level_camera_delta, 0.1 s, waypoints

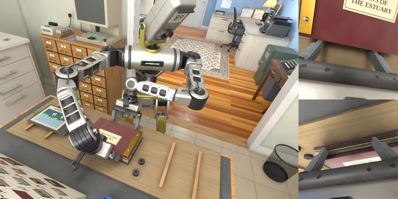R -128 583 409, 15 91 40, -93 0 36, 110. L -69 584 567, -15 91 -40, -93 0 36, 110. Base. Camera 626, 5 59 80, 100 -9 0

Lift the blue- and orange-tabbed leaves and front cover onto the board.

R502497504500500499500 L499497496498500500500
